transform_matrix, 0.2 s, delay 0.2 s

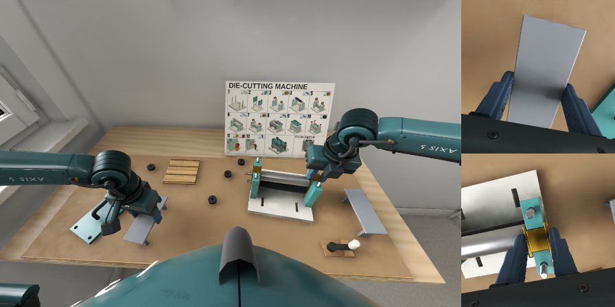R 432 -242 129, 18 -2 -98, -14 -99 0, 26. L 322 247 67, 0 1 -100, 18 98 1, 57. Base. Camera 111 3 539, 71 2 -71, 3 -100 0
right matrix: 0.975 -0.135 0.178 0.432 -0.133 -0.991 -0.024 -0.242 0.180 -0.001 -0.984 0.129; gripper: 0.026
left matrix: -0.983 0.185 0.005 0.322 0.185 0.983 0.012 0.247 -0.002 0.012 -1.000 0.067; gripper: 0.057
base: 0.000 0.000 0.000

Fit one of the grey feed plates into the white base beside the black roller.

right matrix: 0.975 -0.134 0.176 0.432 -0.132 -0.991 -0.023 -0.242 0.178 -0.001 -0.984 0.130; gripper: 0.042
left matrix: -0.971 0.240 0.014 0.323 0.240 0.971 0.012 0.235 -0.011 0.015 -1.000 0.084; gripper: 0.047
